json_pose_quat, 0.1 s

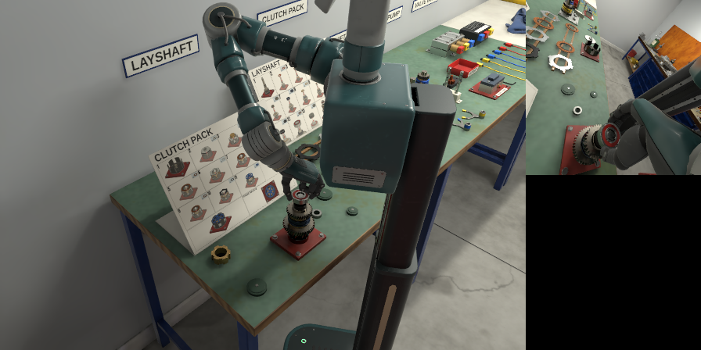R 162 -49 170, 0 0 -100, -91 -42 0, 40, tips 15 19 124, 24 74 126, 7 74 125, -10 43 56, -22 42 51. Base. Camera 76 824 930, 16 -77 -62, -98 -20 -1
{"arm": {"position": [0.162, -0.049, 0.170], "rotation": [0.001, 0.843, -0.538, 0.001], "gripper": 0.040, "thumb": [0.015, 0.019, 0.124], "index": [0.024, 0.074, 0.126], "middle": [0.007, 0.074, 0.125], "ring": [-0.010, 0.043, 0.056], "little": [-0.022, 0.042, 0.051]}, "base": [0.000, 0.000, 0.000]}

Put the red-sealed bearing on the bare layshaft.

{"arm": {"position": [0.161, -0.049, 0.158], "rotation": [0.001, 0.843, -0.538, 0.000], "gripper": 0.025, "thumb": [0.017, 0.042, 0.119], "index": [0.023, 0.061, 0.123], "middle": [0.006, 0.063, 0.122], "ring": [-0.010, 0.043, 0.055], "little": [-0.021, 0.042, 0.051]}}
